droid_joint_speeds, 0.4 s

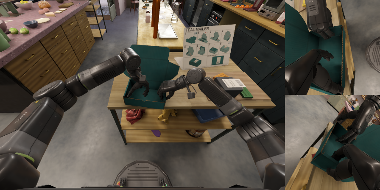R joints 48 38 -45 94 83 -71 -44, 479 -127 894, 7 7 -99, 18 98 8, 5, tips 16 32 124, 23 52 124, 6 52 124, -10 43 55, -22 41 52. L joints 73 18 -70 85 71 -89 -1, 470 28 935, -18 36 -91, -41 82 40, 89, tips 15 5 124, 24 -99 126, 6 -98 125, -10 -40 66, -21 -39 59. Torso joints 313. Base. Head 0 49. Camera 79 -1 1400, 64 0 -77, 0 -100 0

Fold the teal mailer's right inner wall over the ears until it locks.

[0.00, 0.00, 0.00, 0.00, 0.00, 0.00, 0.00, 1.00, 0.000, 0.000, 0.000, 0.000, 0.000, 0.000, 0.000, 0.000, 0.000, 0.000, 0.000, 0.000, 0.000, 0.000, 0.000, -0.04, 0.04, 0.01, 0.14, -0.15, -0.14, 0.76, 0.08, 0.000, 0.000, 0.000, 0.000, 0.000, 0.000, 0.000, 0.000, 0.000, 0.000, 0.000, 0.000, 0.000, 0.000, 0.000, 0.000, 0.000, 0.000, 0.000, 0.00, 0.00]
